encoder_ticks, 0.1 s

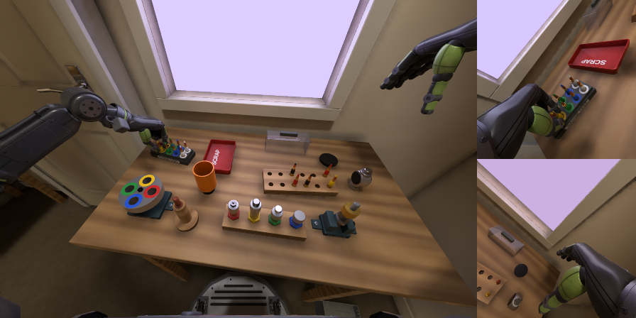R joints 117 68 -72 100 -92 99 -149, 440 -359 264, 0 0 -100, 100 0 0, 96, tips 15 -12 123, 21 106 124, 4 106 125, -13 107 122, -28 104 102. L joints 76 63 -64 100 88 -66 -2, 516 269 48, 1 -2 -100, -79 61 -2, 3, tips 15 -33 125, 16 -58 126, 7 -44 68, -10 -41 61, -22 -40 55. Torso joints 262. Camera 102 0 412, 70 0 -72, 0 -100 0
3385,2825,1225,3188,1003,3179,356,96,15,-12,123,21,106,124,4,106,125,-13,107,122,-28,104,102,2910,2769,1324,3189,3050,1292,2020,3,15,-33,125,16,-58,126,7,-44,68,-10,-41,61,-22,-40,55,262

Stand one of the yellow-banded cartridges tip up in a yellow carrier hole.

3385,2825,1225,3188,1003,3179,356,96,15,-12,123,21,106,124,4,106,125,-13,107,122,-28,104,102,2924,2765,1331,3186,3057,1273,2023,12,15,-27,124,15,-65,125,7,-44,70,-10,-41,62,-22,-40,57,262
